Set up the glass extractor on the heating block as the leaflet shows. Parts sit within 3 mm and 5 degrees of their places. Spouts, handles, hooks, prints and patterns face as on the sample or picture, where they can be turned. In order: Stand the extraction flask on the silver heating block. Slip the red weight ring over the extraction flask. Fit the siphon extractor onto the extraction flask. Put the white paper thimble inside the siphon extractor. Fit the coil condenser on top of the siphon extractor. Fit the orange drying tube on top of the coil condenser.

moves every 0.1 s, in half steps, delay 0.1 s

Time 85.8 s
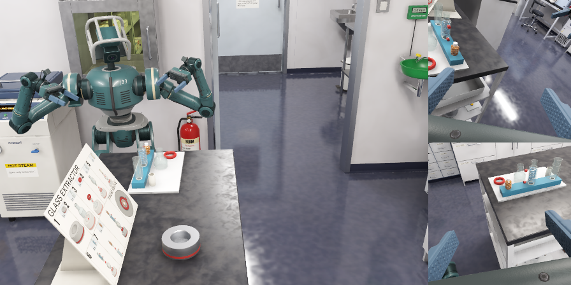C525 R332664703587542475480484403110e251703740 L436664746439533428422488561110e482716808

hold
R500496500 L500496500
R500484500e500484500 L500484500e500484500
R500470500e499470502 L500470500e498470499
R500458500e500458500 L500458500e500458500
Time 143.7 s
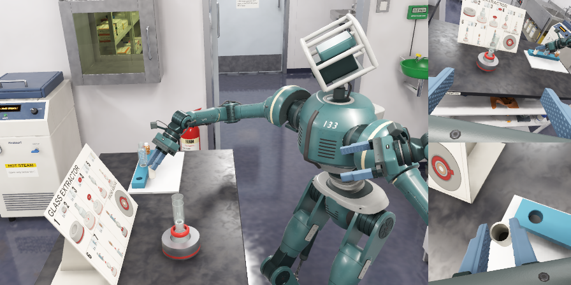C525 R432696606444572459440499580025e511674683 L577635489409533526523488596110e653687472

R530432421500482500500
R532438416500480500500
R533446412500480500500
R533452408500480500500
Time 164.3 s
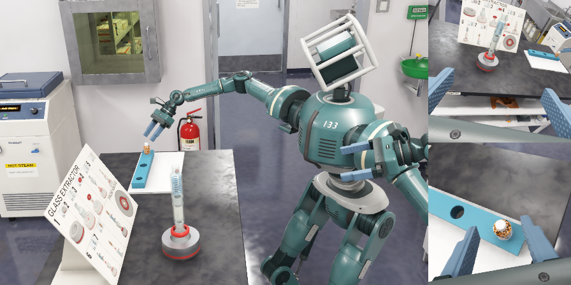C525 R420697673440568458442499582052e527645699 L577635489409533526523488596110e653687472

R491532493
R489542491
R487542491
R489538491
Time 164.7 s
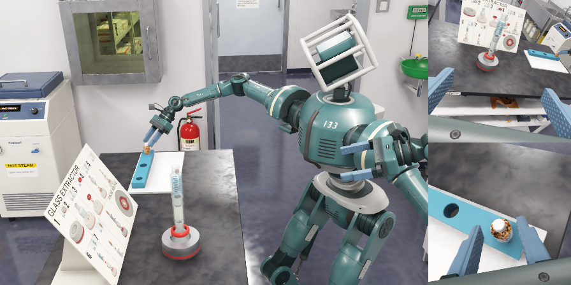C525 R419704672440568458442499582043e524647698 L577635489409533526523488596110e653687472

R491530493
R493520495
R498510498
hold
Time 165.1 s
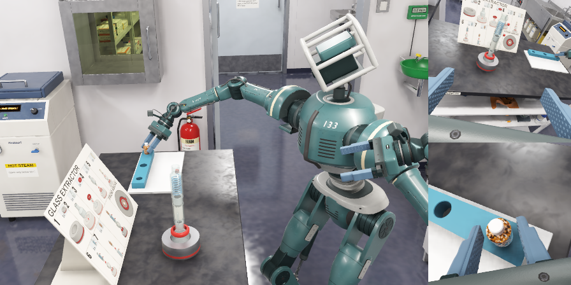C525 R417710670440568458442499582043e521650696 L577635489409533526523488596110e653687472

hold
R500498500500502500460
R498500500500502500460
R500500500500500500463
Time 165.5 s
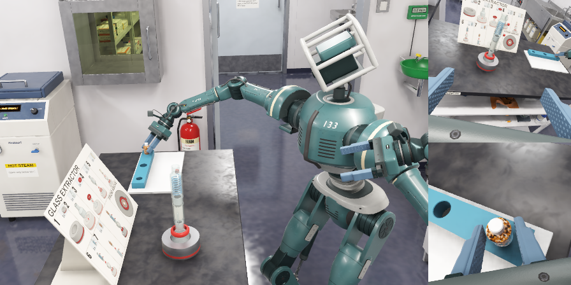C525 R417710670439568459443499582032e521650696 L577635489409533526523488596110e653687472

hold
R500500500
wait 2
R500488500
R500474500
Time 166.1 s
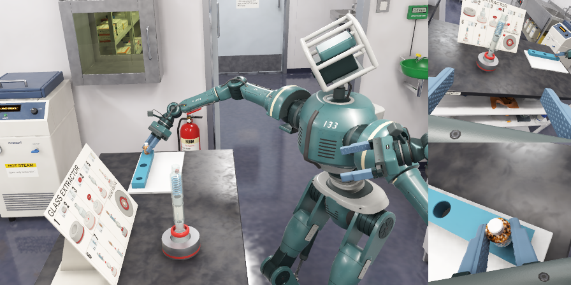C525 R417710670440568459443499582026e521651696 L577635489409533526523488596110e653687472

R500458500
R502448496
R508442479
R514444456
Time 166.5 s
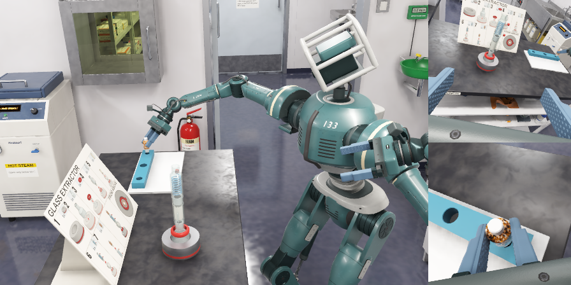C525 R417702670440568459443499582026e523648697 L577635489409533526523488596110e653687472

R519446434
R526450417
R529456409
R531458404
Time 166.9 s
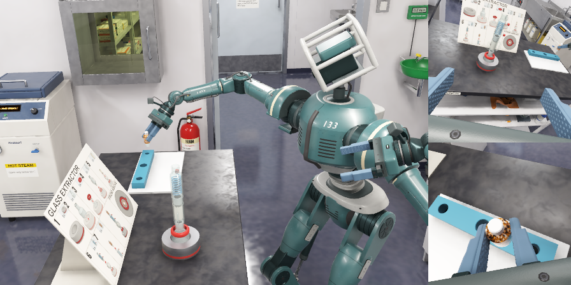C525 R421690656439568459443499582026e526645699 L577635489409533526523488596110e653687472

R531460404
R531462404
R529462407500500498500
R529460405
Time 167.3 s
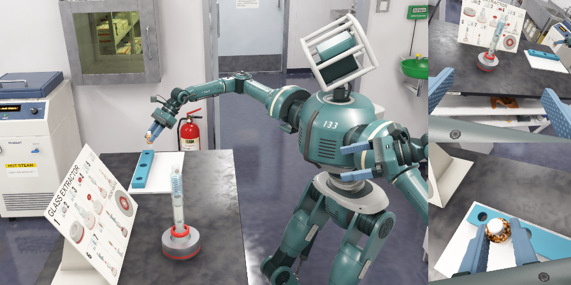C525 R428681635440568459443499582026e524646698 L577635489409533526523488596110e653687472

R529460405
R531462406e452530467
R531462406e449526457
R531460404
